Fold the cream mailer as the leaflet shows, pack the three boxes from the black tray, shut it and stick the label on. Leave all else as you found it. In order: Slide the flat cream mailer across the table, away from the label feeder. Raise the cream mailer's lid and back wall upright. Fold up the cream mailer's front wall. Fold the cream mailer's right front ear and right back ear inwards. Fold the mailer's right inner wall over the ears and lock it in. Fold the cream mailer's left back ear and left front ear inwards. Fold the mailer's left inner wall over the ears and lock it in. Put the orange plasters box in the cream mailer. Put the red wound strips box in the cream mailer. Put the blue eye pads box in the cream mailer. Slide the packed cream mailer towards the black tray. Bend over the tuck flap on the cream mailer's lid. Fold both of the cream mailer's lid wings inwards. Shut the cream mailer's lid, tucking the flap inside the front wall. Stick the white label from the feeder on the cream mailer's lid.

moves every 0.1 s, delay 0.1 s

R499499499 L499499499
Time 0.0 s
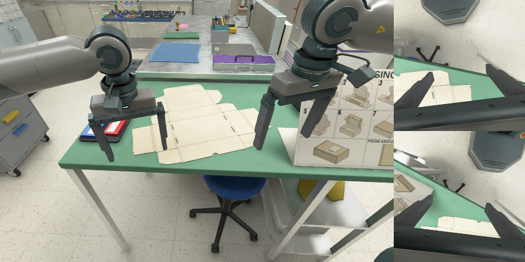C540 R553587335500600500405500470128e634534317 L461600338500600500405500469128e384545303

B499503495
B495510482
B490521464
B486531448
B483538437
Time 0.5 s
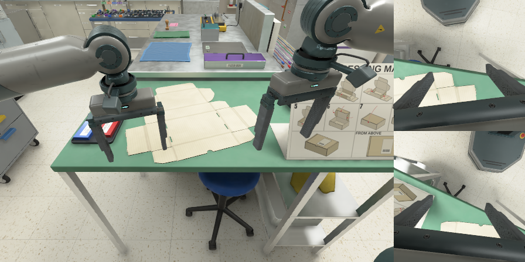C541 R552587334500600499405500470128e633534320 L460601337500600499405500469128e383545300

B482541431
B482541431
B484537436
R500500500 B486531447
B490522462
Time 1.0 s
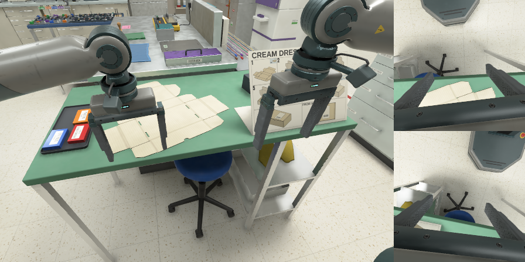C540 R553587335500600500405500470128e634534321 L461600338500600500405500469128e384545302

B495511480
hold
hold
hold
hold
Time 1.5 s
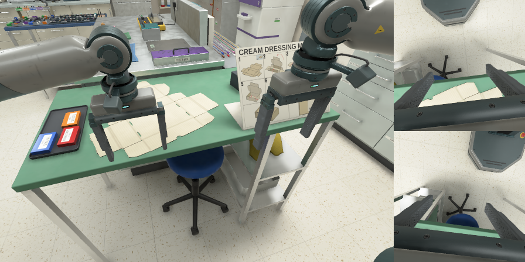C540 R553587335500600500405500470128e634534317 L461601338500600500405500469128e384545302

L499498496
hold
hold
hold
hold
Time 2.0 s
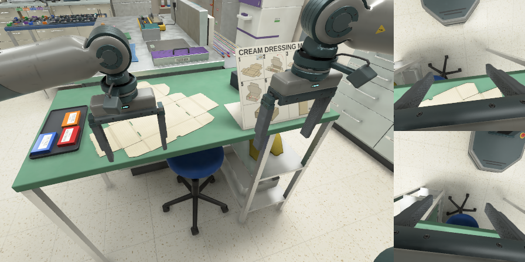C540 R553587335500600500405500470128e634534317 L461600338500600500405500469128e384545303

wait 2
L499499499
L500500501501500499500
L501500505502500498500
L503501510504501497500
L504501516505502496500e500501500
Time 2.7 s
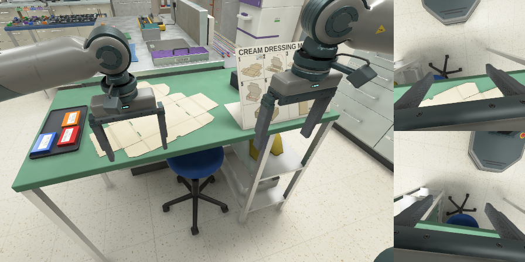C540 R553587335500600500405500470128e634534317 L461601339501600501405501469128e384545303

L505501521507502495500
L505501527509503494500
L506500532511503493500e496504498
L506500538514504493500e496504498
L506498544516505492500e493504496
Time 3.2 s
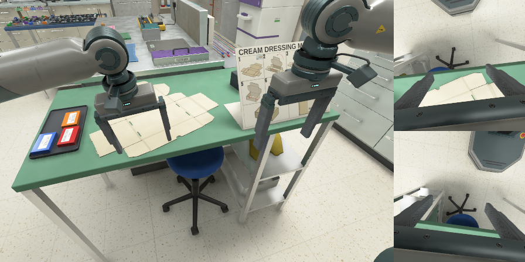C540 R553587335500600500405500470128e634534317 L463601348508599510404511473128e383546302

L506496549518506492500e494507497
L504494554520507492500e493506496
L502491559523508493500e493507496
L500487562525509493500e490508494
L497483565528510494500e491510495
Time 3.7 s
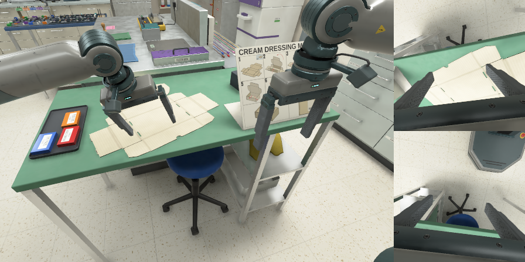C540 R553587335500600500405500470128e634534317 L465600368520592533404525486128e381547301

L494478567530511496500e490510494
L491474568532512498500e490512494
L488469568535513501500e489511493
L484464565537513503500e488511492
L481461561539514506500e488512492
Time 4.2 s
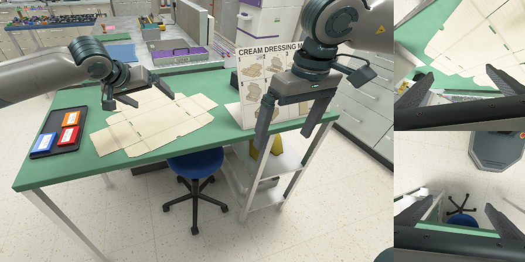C540 R553587335500600500405500470128e634534317 L463592394530573562405529512128e378551299

L479458556540515509500e489511492
L479455550541516513500
L478454543542517516500
L479454535543518519500
L480456526543518522500
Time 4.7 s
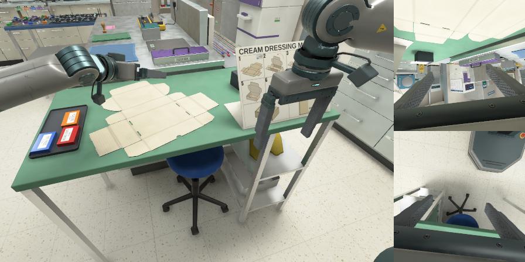C540 R553587335500600500405500470128e634534317 L456575415538539584409502541128e373554296

L482461516543518526500
L487465506544519529500
L493471496544521532500
L501479486544523536500
L511488476543524539500
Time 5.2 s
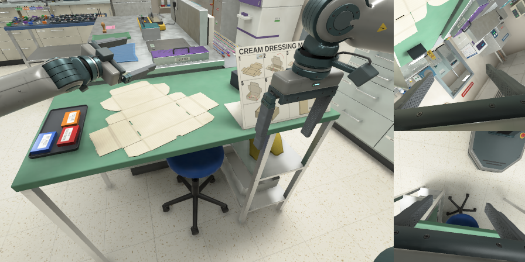C540 R553586335500600500405500470128e634534317 L451562420553506585431445547128e369558292

L520497468542526541500e496502498
L527507463539527542500e499501499
L531517460535527542500e503497503
L532526459532527543500e506492506
L531532460529527543500e508489507
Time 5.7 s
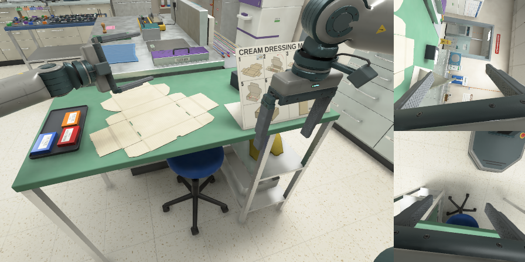C540 R553587335500600500405500470128e635534317 L459563409577502563487403520128e367558290

L526537462526526543500e510486509
L519542465523525543500e510485508
L510547468521524543500e511484509
L501548472520524543500e511483508
L491549477518523542500e512483509
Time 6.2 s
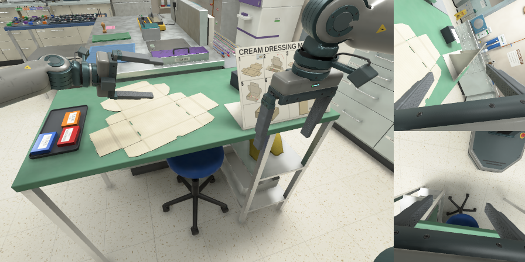C540 R553587335500600500405500470128e635534317 L468577395586532540542411482128e369553292

L481549482516521542500e512484509
L473546487514520542500e513484509
L465543491513518542500e512485508
L458537495511517541500e512485507
L451532499510515540500e511485506
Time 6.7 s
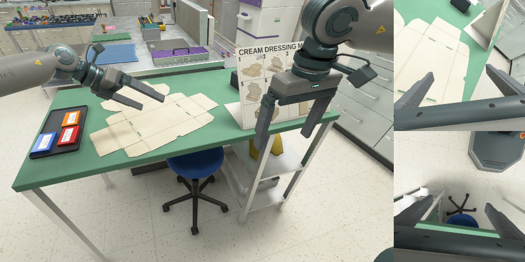C540 R553587335500600500405500470128e635534317 L460596389567568529572451450128e373546295

L447525502509513539500e511485506
L445519505508512538500e511485505
L444512506507510536500e511487506
L444505508507509535500e510488505
L444500509506507533500e510488505
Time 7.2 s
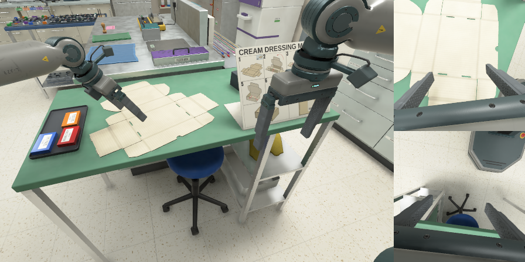C540 R553587335500600500405500470128e635534317 L440605391532590530575495434128e376541296

L446496509505506531500e510489505
L449491509505505529500e509489504
L453488509504504526500e509491504
L457486508504503524500e508491503
L461484507504502522500e507493503
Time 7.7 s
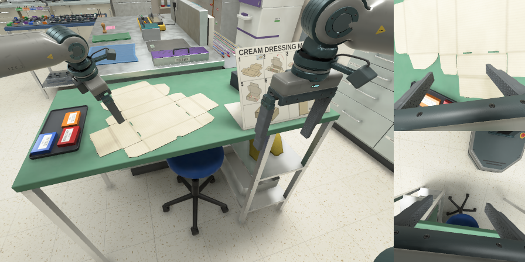C540 R553587335500600500405500470128e635534317 L421603395498594535565528430128e379536297

L465484506503502520500e507494503
L470484505503501517500e506496503
L474485504502501514500e506495503
L479486503502500512500e505497503
L483489502502500509500
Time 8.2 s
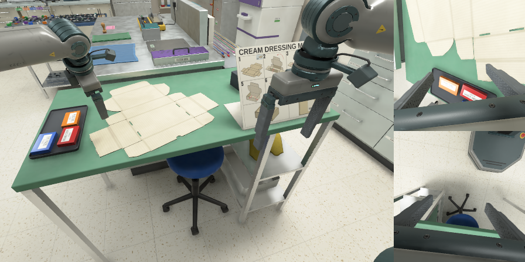C540 R553587335500600500405500470128e634534317 L409598398477589539555545430128e381533297

L488491501501500507500
hold
L496496500
hold
L498499499
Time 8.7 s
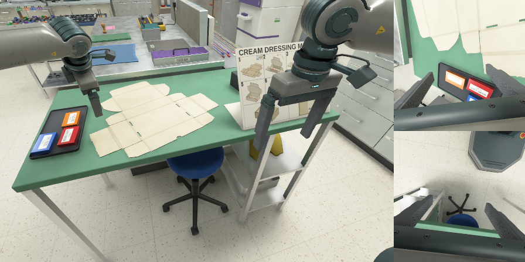C540 R553587335500600500405500470128e635534317 L405596398471587540551550430128e382532298

hold
hold
hold
hold
L499499497
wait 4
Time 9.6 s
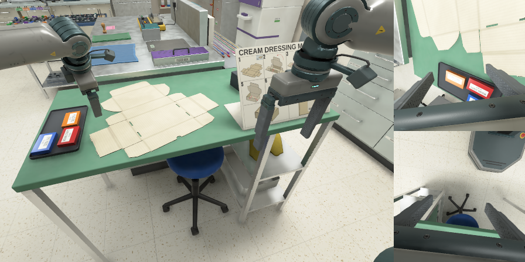C540 R553587335500600500405500470128e635534317 L405596398471587540551550430128e381532298

R486503519501507503497 L500502498501500500497
R472507539502513506484 L500505498501500500483
R460510557503519508500 L500508498
R455512565503521509487e470498529 L500510498500500500485
R454512567504522510500e467498529 L500510498
